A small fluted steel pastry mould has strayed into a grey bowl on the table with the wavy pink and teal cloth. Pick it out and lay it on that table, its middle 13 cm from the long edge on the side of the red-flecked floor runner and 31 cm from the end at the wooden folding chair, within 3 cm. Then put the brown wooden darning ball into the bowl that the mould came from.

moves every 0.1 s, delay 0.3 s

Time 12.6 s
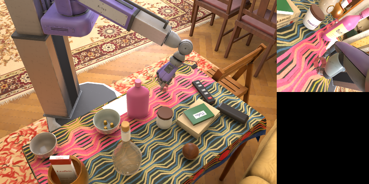C546 R536724479492598516428506431011t515525622i516571623m507532573r492529567l483531559e535664502

R499507500t501505499i500494499l501500500
Rt500502500i500498500r500500499l501500500
Rt500499500i500501500r500500501l500500501
Rr500500501l500500501
Rt500499500i500501500r499500500
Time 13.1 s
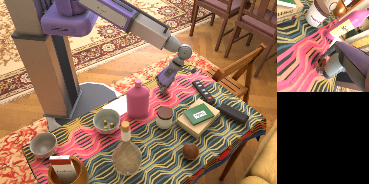C546 R536730479492598516428506431011t515525622i515571623m507532573r492529567l483531559e535670501

Rt500499500i500501500r500500499
Rt500497500i500503500
Rt500492500i500507500m500501503r500500503l500500502
Rm500502507r500500505l500500505
Rm500503509r500500505l500500504
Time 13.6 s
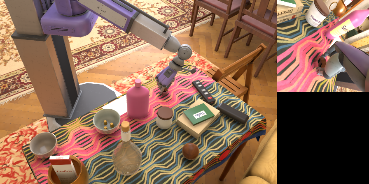C546 R536730479492598516428506431014t515523622i515573623m507532573r492529567l483531559e535670501

Rm500503508r500501503l500500506
Rt500499500m500501506r499502506l500501507
Rm499501505r500501503l500501503
Rm500501502r500501503l500501502
Rm500501502r500501501l500501502
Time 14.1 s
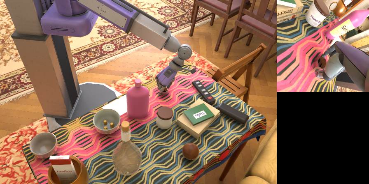C546 R536730479492598516428506431027t515516622i515580623m507536583r492529573l482531565e535670501

Rl500501503
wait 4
R500500499
hold
hold
R499501500
hold
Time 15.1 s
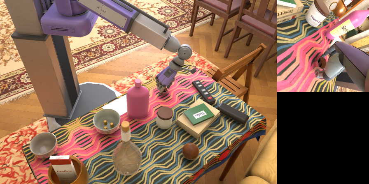C546 R536730479492598516428506431028t515515622i515580623m507536587r492531578l482532570e535670501

hold
R499490500t500496500i499504500
R499479499500500499500t500493500i500507500
R499474497496501495500t500490500i500509499
R499477495491502491500t500489500i500510499
R500478488488502488500
R501478480486502487500
R503477472486503487500
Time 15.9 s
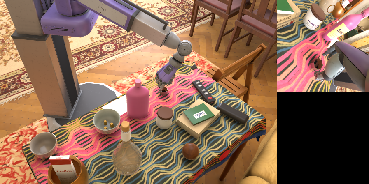C546 R536723478495599515428507431037t515509622i515587623m507536587r492531578l482532570e534664502

R505476466485503487500
R506476459486503488500
R506478454487503489500
R508482449488504491500
R509488447490504494500
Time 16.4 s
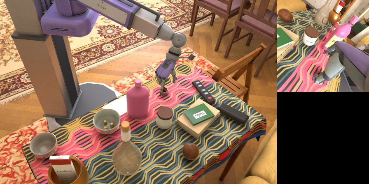C546 R538711466517598491426507433048t515501622i515594621m507536587r492531578l482532570e526654502

R510494445492504496500
R510498445494504497500
R511503444495504498500
R511506444496504499500
R510509444496504500500
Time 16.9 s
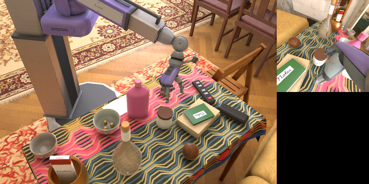C546 R543702440529592473423505437048t515501622i515594621m507536587r492531578l482532570e527651486

R510510444496504500500
R510511446496504500500
R510510450497504500500
R508509459497503500500
R505507469
